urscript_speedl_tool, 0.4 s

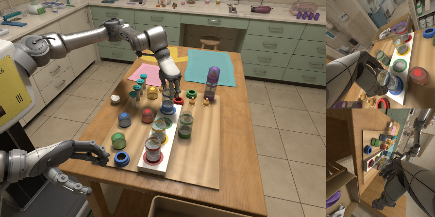R -158 447 275, 88 42 -20, 14 16 98, 78, tips 11 4 134, 25 98 136, 6 98 135, -11 99 131. L 37 504 710, 6 100 2, -56 2 83, 46, tips 13 -18 134, 26 -81 135, 7 -80 135, -11 -46 61. Base. Camera 1499, 1 64 77, 100 -2 0

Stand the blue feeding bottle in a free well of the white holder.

speedl(in_tool([0.000, 0.000, 0.000, 0.00, 0.00, 0.00]), a=5) # right
rq_move(64) # right
set_thumb([0.000, 0.000, 0.000]) # right
set_index([0.000, 0.000, 0.000]) # right
set_middle([0.000, 0.000, 0.000]) # right
set_ring([0.000, 0.000, 0.000]) # right
speedl(in_tool([-0.003, -0.001, 0.008, 0.00, 0.00, 0.00]), a=5) # left
rq_move(180) # left
set_thumb([0.000, 0.000, 0.000]) # left
set_index([0.000, 0.000, 0.000]) # left
set_middle([0.000, 0.000, 0.000]) # left
set_ring([0.000, 0.000, 0.000]) # left
set_base([0.000, 0.000, 0.000])
